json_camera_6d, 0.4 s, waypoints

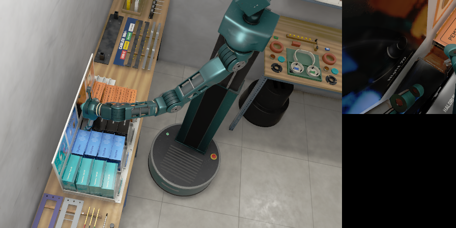R -422 -13 1572, -60 7 80, 77 33 55, 121, tips 0 35 135, 75 43 151, -73 42 152. Base. Camera 1594, 15 -50 -85
{"arm": {"position": [-0.422, -0.013, 1.572], "rotation": [0.226, -0.942, 0.247, 0.768, 0.329, 0.550], "gripper": 0.121, "thumb": [0.000, 0.035, 0.135], "index": [0.075, 0.043, 0.151], "middle": [-0.073, 0.042, 0.152]}, "base": [0.000, 0.000, 0.000]}

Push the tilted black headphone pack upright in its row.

{"arm": {"position": [-0.423, -0.007, 1.564], "rotation": [0.228, -0.946, 0.232, 0.769, 0.321, 0.553], "gripper": 0.126, "thumb": [0.000, 0.035, 0.135], "index": [0.075, 0.043, 0.151], "middle": [-0.080, 0.046, 0.149]}, "base": [0.000, 0.000, 0.000]}
